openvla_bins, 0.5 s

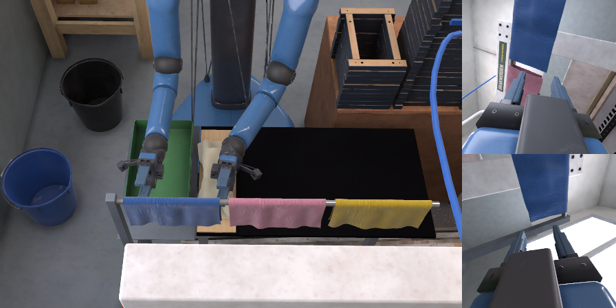R -250 105 1506, -6 58 -81, 4 -81 -58, 56. L -27 111 1511, -15 58 -80, -7 80 59, 54. Base. Camera 1542, 1 -53 -85

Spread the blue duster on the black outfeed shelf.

131 141 109 109 126 127 168 123 142 110 107 124 128 156 128 128 128
